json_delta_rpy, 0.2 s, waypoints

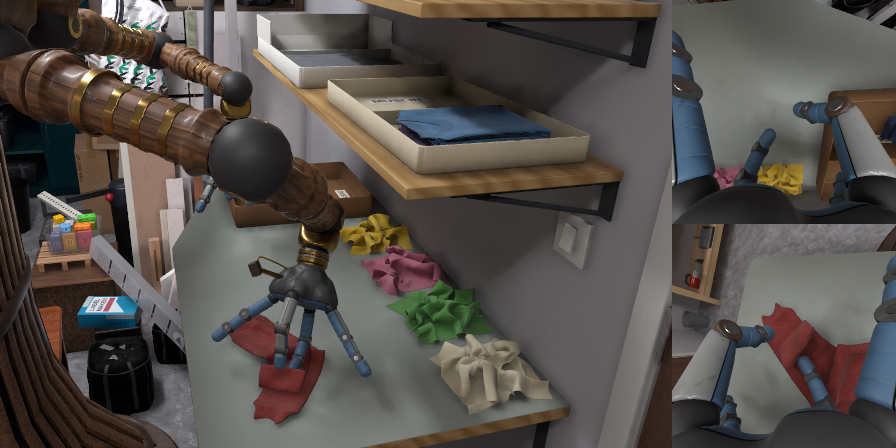R 514 -344 857, -34 -56 -75, 39 64 -66, 57, tips 0 -32 179, 146 0 157, 0 45 182, -145 0 159. L 479 262 944, 0 -1 -100, -71 71 0, 44, tips 0 31 179, 145 0 159, 0 -32 179, -146 0 157. Camera 379 -1275 1552, 21 89 -41, 98 -22 3

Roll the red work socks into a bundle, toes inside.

{"right": {"position": {"x": -4.1, "y": -7.9, "z": 7.3}, "rotation": {"roll": 6.8, "pitch": -3.9, "yaw": -0.2}, "grip": 0.25, "thumb": {"thumb_x": 0.0, "thumb_y": -0.3, "thumb_z": -0.2}, "index": {"index_x": -0.6, "index_y": 0.0, "index_z": 0.4}, "middle": {"middle_x": 0.0, "middle_y": -12.0, "middle_z": -2.0}, "ring": {"ring_x": -1.6, "ring_y": 0.0, "ring_z": -1.1}}, "left": {"position": {"x": -0.5, "y": -0.4, "z": 0.3}, "rotation": {"roll": 0.1, "pitch": 0.0, "yaw": 0.0}, "index": {"index_x": 2.0, "index_y": 0.0, "index_z": -1.7}, "middle": {"middle_x": 0.0, "middle_y": -0.4, "middle_z": -0.2}, "ring": {"ring_x": -0.6, "ring_y": 0.0, "ring_z": 0.3}}}
